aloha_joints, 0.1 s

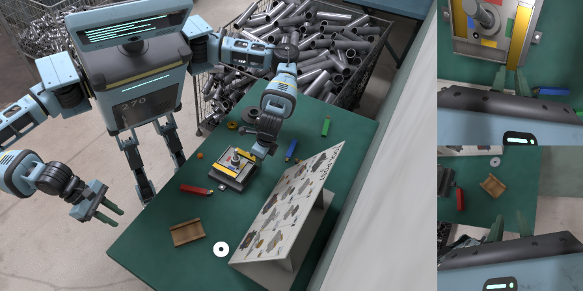R joints 100 73 -73 121 -93 54 2, 503 -259 150, 45 47 -76, 72 -70 0, 28. L joints 114 51 -95 102 -87 86 -103, 490 270 68, -8 -3 -100, -45 89 1, 20. Torso joints 426. Base. Camera 1042 -206 1003, -56 31 -76, 49 87 -1
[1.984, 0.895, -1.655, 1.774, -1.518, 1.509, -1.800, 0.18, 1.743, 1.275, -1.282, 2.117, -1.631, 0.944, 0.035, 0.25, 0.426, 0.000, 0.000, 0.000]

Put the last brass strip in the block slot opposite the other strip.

[1.977, 0.886, -1.650, 1.741, -1.487, 1.522, -1.830, 0.00, 1.743, 1.275, -1.282, 2.118, -1.631, 0.944, 0.035, 0.25, 0.426, 0.000, 0.000, 0.000]
